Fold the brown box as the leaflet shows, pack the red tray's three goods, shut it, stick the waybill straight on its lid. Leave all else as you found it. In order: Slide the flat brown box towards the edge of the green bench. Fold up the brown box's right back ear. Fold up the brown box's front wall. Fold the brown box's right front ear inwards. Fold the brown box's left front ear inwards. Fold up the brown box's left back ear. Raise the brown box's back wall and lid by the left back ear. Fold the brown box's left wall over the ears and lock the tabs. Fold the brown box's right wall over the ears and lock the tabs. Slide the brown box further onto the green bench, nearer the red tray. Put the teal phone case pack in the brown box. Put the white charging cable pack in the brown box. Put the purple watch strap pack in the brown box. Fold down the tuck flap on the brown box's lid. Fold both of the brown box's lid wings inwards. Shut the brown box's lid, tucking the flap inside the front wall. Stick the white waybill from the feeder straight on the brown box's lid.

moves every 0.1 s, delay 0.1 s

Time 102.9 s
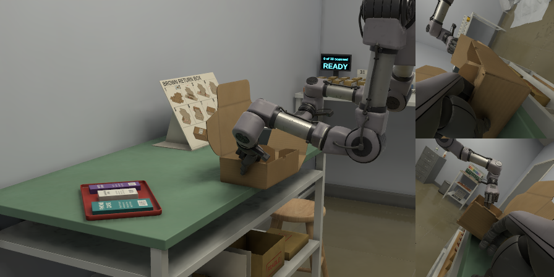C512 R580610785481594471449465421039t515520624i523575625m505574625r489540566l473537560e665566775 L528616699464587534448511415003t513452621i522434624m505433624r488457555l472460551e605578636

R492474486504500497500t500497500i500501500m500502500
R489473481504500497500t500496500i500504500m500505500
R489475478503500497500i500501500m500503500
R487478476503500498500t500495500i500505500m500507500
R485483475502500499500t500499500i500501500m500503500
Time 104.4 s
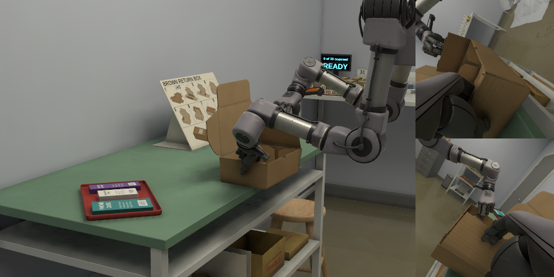C512 R567594764486596477448473419075t515503624i524591625m505595625r489540566l473537560e653573759 L528616699464587533448511415003t513452621i522434624m505433624r488457555l472460551e605578636

R488508476494499504500m500497500
R490513481492500505500
R491517483491500505500m500498500
R492521484492500505500
R494523486494500504500
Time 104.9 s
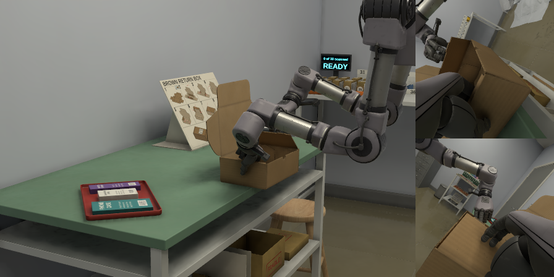C512 R561600753479591465451459423073t515503624i524590625m505591625r489540566l473537560e650575751 L528616699464587534448511415003t513452621i522434624m505433624r488457555l472460551e605578636

R496522489499500504500t500502500i500498500m500497500
R498519493507501505500t500506500
R501516496513501506500t500515500i499493500m500494500r500500498l500500498
R502514497515501506500t501529497i499485500m500487499r500500497l500500497
R502513498516501505500t502529495i499483499m500485498r500500497
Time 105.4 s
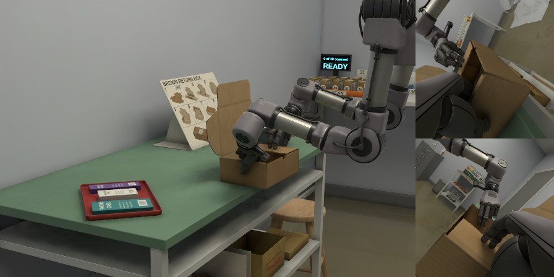C512 R559609750469592475455463419051t515518624i524585625m505584624r489540564l473537558e651577742 L528616699464587534448511415003t513452621i522434624m505433624r488457555l472460551e605578636

R503512498516502505500t500492501i500498500m500500501r500500502l500500502
R503510498516503505500t500493502i500500499m500502502
R503510499517504505500t499488501i500499500
R505509501518504505500t500499500i500499500m500496500
R505508502517504505500t500508499i500497500m500497499r500500499
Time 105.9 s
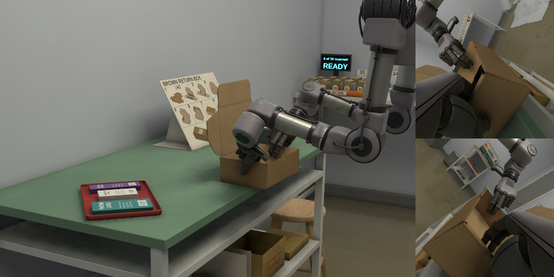C512 R560614751459591504453483414051t515515624i524581625m505580626r489540566l473537560e654578727 L528616699464587534448511415003t513452621i522434624m505433624r488457555l472460551e605578636

R505506502515504504500t501510499i500496500m500497499r500500498l500500498
Rt500508499
Rt500505500i500495501m500498500r500500498
Rt499494501m500499501r500500502l500500501
Ri500495501r500500502
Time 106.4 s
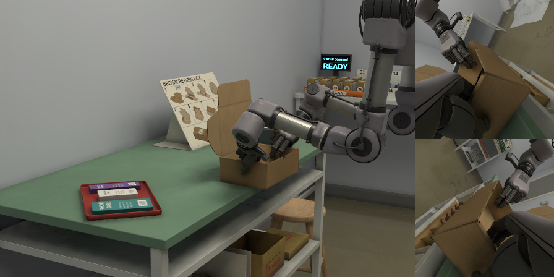C512 R561615752456588517450492414038t515524624i523579626m505576625r489540564l473537558e656578719 L528616699464587534448511415003t513452621i522434624m505433624r488457555l472460551e605578636

Rt500498500i500499500
Rt500504500m500496500
R501501501501500500500m500494500
Rt500504500i500500499m500497500
R502501501t500504500m500500499
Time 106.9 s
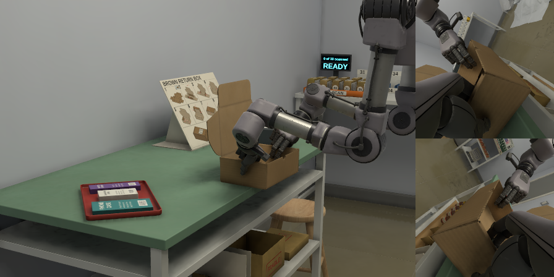C512 R560615752456588517451492413037t515524624i523579625m505574626r489540566l473538559e655578719 L528616699464587534448511415003t513452621i522434624m505433624r488457555l472460551e605578636

hold
Rt500503500
Rt500503500
Rt500503500i500500501m500499500
Rt500503500m500499500
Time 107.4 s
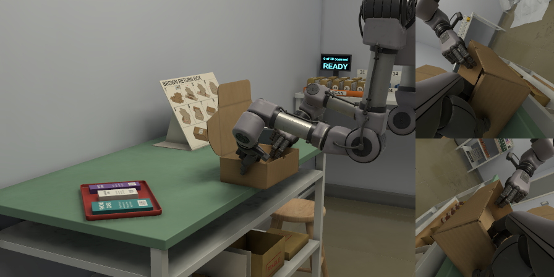C512 R560615752456588517450492414034t515529624i524581625m505576625r489540566l473538559e655578719 L528616699464587534448511415003t513452621i522434624m505433624r488457555l472460551e605578636

Rt500503500m500499500
Rm500499500
Rt500502500
Rt500502500
Rt500503500
Rt501510496i500494499m500494498r500500499
Rt503526489i499485498m500485496r500500497l500500498
Rt505538479i498477495m500478492
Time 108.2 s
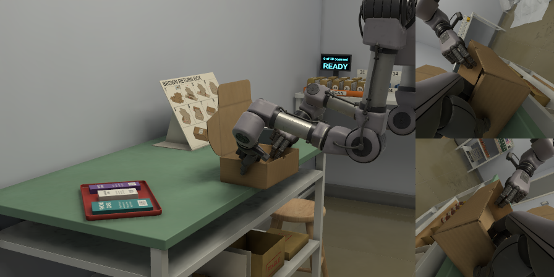C512 R561615752456588518450493414025t515535623i523577625m505573624r489540565l473538559e656578719 L528616699464587534448511415003t513452621i522434624m505433624r488457555l472460551e605578636

Rt506537480r500500497l500500497
Rt506536480i499486497m500483494r500500497
Rl500500498
Rr500500497l500500498
Rt507536479l500500498
Ri499487496r500501497l500501498
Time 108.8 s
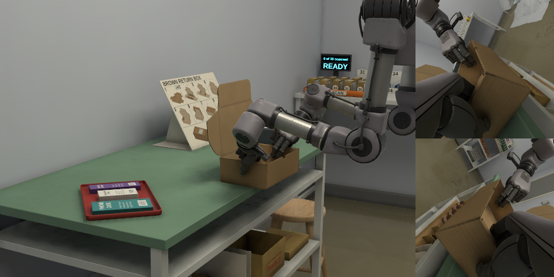C512 R561615753456588518450493414015t514539623i523570625m505568624r489540559l473538554e656578719 L528616699464587533448511415003t513452621i522434624m505434624r488457555l472460551e605578636

R500500499495501503500
R501499501489501507500r500501498l500501498
R503499504485501509500
R504499505484500510500
R505499506486500509500t507534480m500481491r500501499l500501499
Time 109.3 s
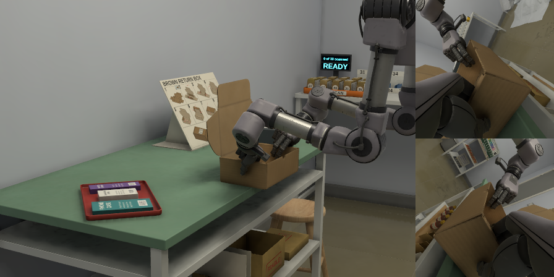C512 R561615754448585503451473417013t513542621i523570624m505569625r488541557l473539552e664579731 L528616699464587534448511415003t513452621i522434624m505433624r488457555l472460551e605578636

R505499506488500508500t508532481i499487496
R504499505491501506500t508529483m500478489r500501499l500501499
R504499505495501503500t508527484i499486496
R503499503498500501500t508525485m500477489
R503499503
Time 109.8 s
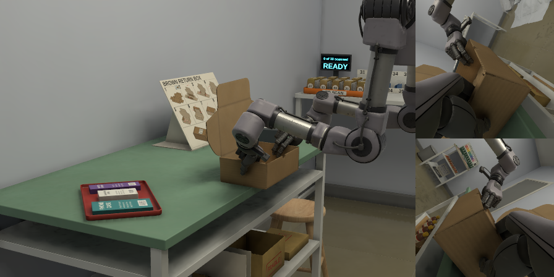C512 R562615754441580492454459422008t513546620i522568624m505570625r488543556l472540551e669578740 L528616699464587534448512415003t513452621i522434624m505433624r488457555l472460551e605578636

hold
hold
hold
R502501500505501497500
R501504498511501493500t508524486
R501505495515500491500t508526486i499486496m500475489
